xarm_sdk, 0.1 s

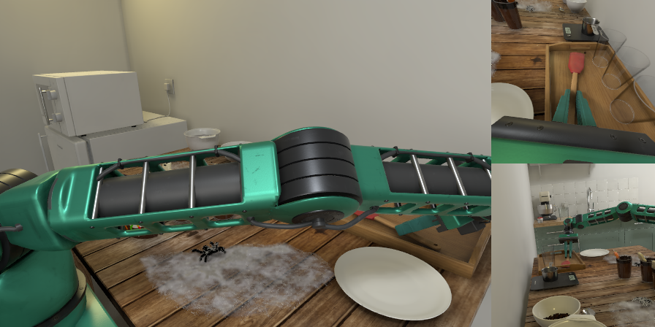R 951 -397 29, 17 72 -67, 97 -24 0, 16. Camera 244 -617 427, 64 69 -33, 73 -69 -3
arm.set_servo_cartesian([950.8, -397.4, 28.9, -179.8, -48.1, 76.1])
arm.set_gripper_position(107)

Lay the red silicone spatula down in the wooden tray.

arm.set_servo_cartesian([950.4, -397.7, 26.8, -179.9, -48.1, 76.2])
arm.set_gripper_position(1)
